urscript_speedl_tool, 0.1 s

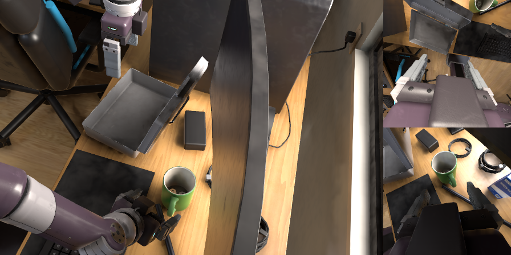R 24 828 389, 40 68 61, 84 -1 -54, 94. L -69 613 633, 0 100 0, -26 0 -97, 94. Camera 1695, 10 80 59, 99 -13 0

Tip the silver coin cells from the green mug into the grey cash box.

speedl(in_tool([0.000, 0.000, 0.000, 0.00, 0.00, 0.00]), a=5) # right
rq_move(0) # right
speedl(in_tool([0.004, -0.001, 0.001, 0.00, 0.00, 0.00]), a=5) # left
rq_move(0) # left
